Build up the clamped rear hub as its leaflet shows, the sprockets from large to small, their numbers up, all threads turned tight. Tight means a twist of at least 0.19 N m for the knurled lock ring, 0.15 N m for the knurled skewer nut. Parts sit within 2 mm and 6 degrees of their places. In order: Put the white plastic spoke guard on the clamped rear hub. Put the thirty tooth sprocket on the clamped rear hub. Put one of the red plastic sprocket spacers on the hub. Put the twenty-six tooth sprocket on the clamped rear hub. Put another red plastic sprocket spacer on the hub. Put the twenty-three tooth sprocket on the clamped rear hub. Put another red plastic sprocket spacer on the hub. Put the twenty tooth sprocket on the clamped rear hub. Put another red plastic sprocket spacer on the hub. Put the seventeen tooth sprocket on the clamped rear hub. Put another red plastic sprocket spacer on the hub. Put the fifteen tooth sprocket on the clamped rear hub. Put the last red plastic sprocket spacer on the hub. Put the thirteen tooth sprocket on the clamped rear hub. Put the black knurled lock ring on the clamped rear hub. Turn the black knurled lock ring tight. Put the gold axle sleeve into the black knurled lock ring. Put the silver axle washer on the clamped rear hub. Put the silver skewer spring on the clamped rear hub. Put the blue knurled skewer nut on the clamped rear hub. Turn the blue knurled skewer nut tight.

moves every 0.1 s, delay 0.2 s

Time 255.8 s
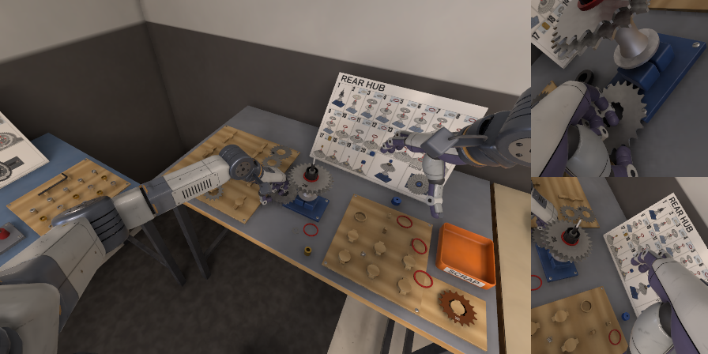C545 R566584331500600500487500599096t515464607i521630606m504630608r488631604l470624584e633548253 L508649376506600496418503443016t517475606i517433608m507456571r490460562l479460557e418598317 E513545

hold
L500499500
L500496500
L500492500
L498488500i501505498
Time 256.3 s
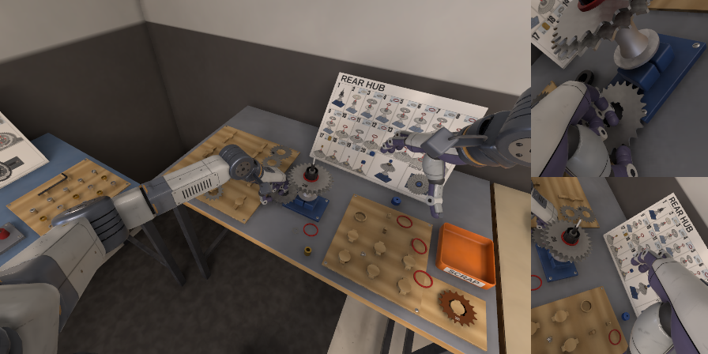C545 R566584331500600500486500599096t515464607i521630606m504630608r488631604l470624584e633548253 L508649376506600496418503443015t517475606i517433608m507456568r490459561l478459555e418598317 E513545

L493483500
L487479500t500497499i501506498m500500499r500499499e485488501
L481476500t500496498i501507497l500500499
L480477500
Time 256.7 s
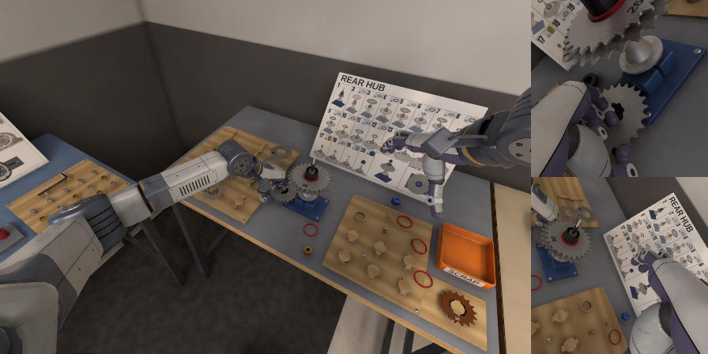C545 R566584331500600500486500599096t515464607i521630606m504630608r488631604l470624584e633548253 L506645375505600496418502443015t517474606i517432608m507456568r490459561l478459555e416597317 E513545

L487484499t500495498i502508496m500500499r500500499
L495493500t500494498i502509496
Lm500499499r500500499l500500499
hold
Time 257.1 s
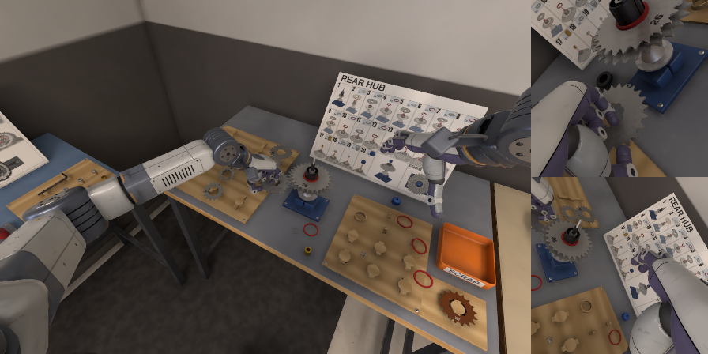C545 R566584331500600500486500599096t515464607i521630606m504630608r488631604l470624584e633548253 L500637376506600497418503443015t517474606i517433608m507456567r490458560l478459554e410592317 E513545

Lt500492497i501510495m500500498r500499498l500499499
R490499505497504503500 L491500497500501500500
R471497515491512509500 L476500492499503499500t500491497i502511495m500500498l500499499
R455496524486519514500 L462503488498505499500
